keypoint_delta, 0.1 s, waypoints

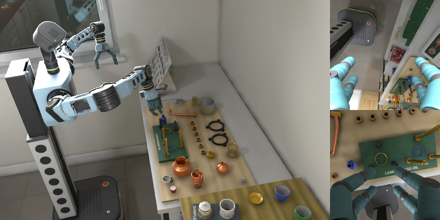R -111 931 1344, 23 97 -5, -2 -5 -100, 30, tips 19 -23 131, 19 23 131, -19 23 131, -19 -23 131. L -421 852 1743, 13 94 -32, 93 0 38, 99, tips 19 58 131, 19 -57 131, -19 -57 131, -19 57 131. Base. Camera 1110, -4 57 82, 100 8 0

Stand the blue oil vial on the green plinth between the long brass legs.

R512521553476504501476506510t500499500i500500500m500499500r500500500 L500500501505500500496501499t500500500i500500500m500500500r500500500
